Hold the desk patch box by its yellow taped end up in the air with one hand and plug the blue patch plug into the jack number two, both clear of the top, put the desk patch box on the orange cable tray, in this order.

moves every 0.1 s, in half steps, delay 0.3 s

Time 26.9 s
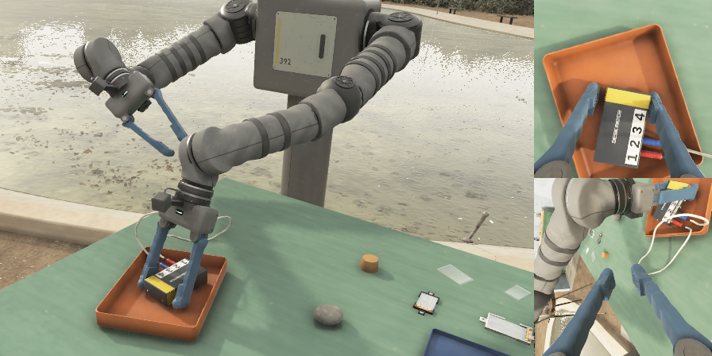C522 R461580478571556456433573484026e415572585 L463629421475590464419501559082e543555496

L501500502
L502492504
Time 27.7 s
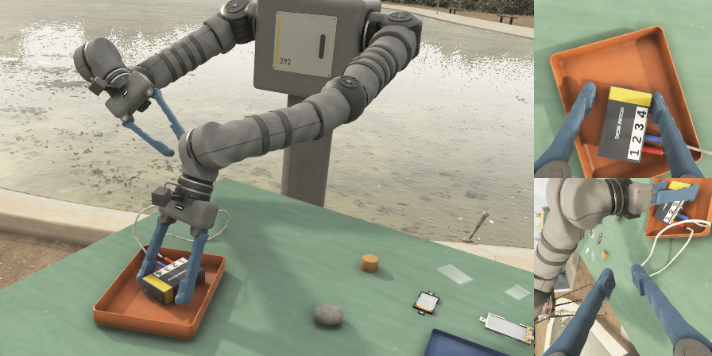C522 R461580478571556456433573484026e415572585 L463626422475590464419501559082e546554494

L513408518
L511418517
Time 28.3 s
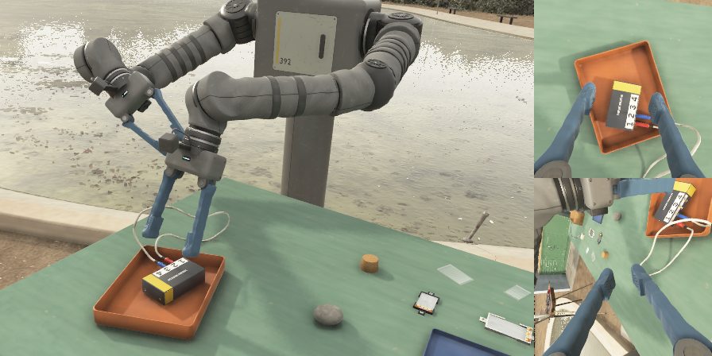C522 R461580478571555456433573484026e415572585 L466604426475590463419502559082e558543486

hold
hold
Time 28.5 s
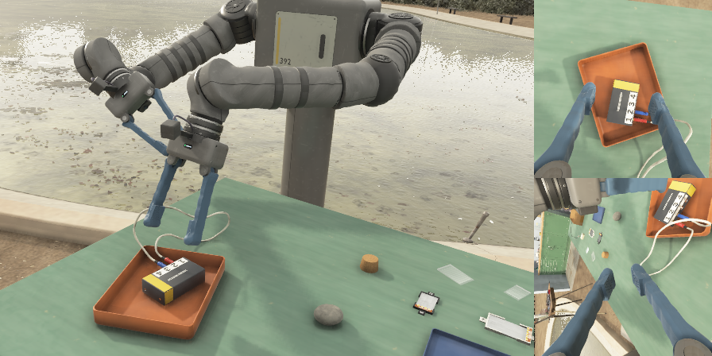C522 R461580478571556456433573484026e415572585 L467600427475590464419501559082e559541485

L500500500
hold
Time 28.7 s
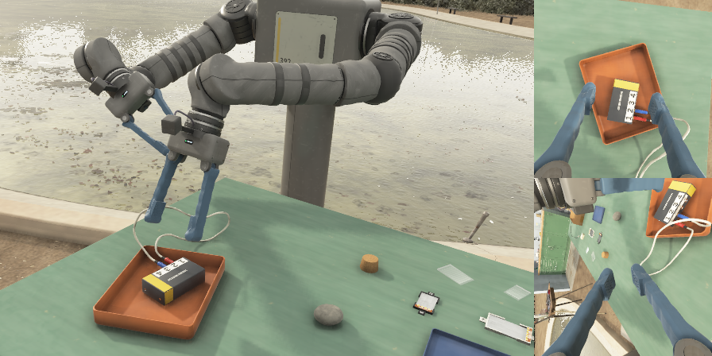C522 R461580478571556456433573484026e415572585 L467599427475590464419501559082e559540485

hold
hold
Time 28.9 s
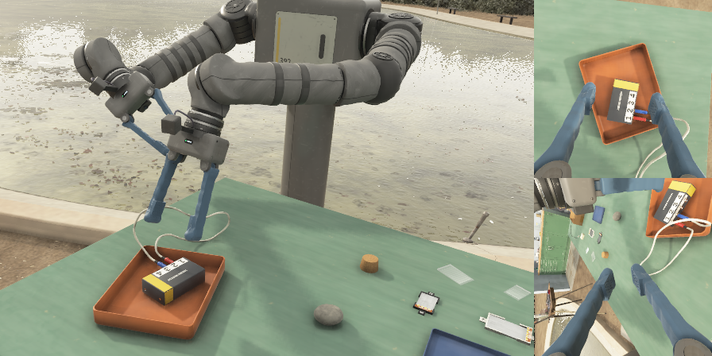C522 R461580478571556456433573484026e415572585 L467599427475590464419501559082e559540485

hold
hold
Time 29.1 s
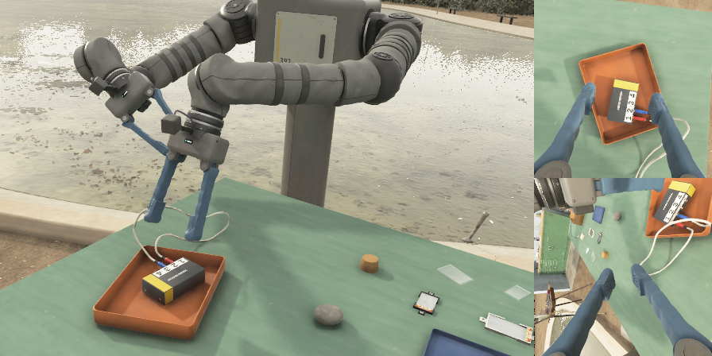C522 R461580478571556456433573484026e415572585 L467599427475590464419501559082e559540485

hold
hold
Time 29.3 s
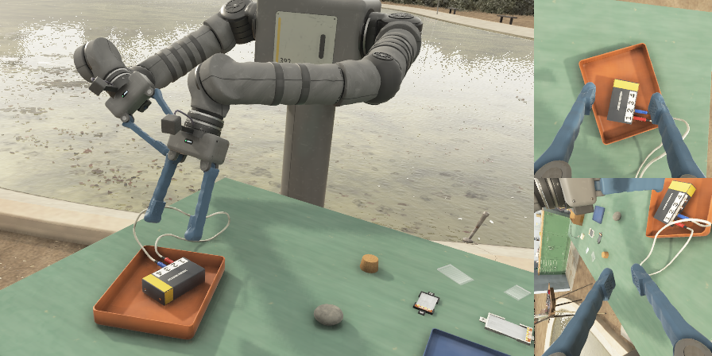C522 R461580478571556456433573484026e415572585 L467599427475590464419501559082e559540485

done
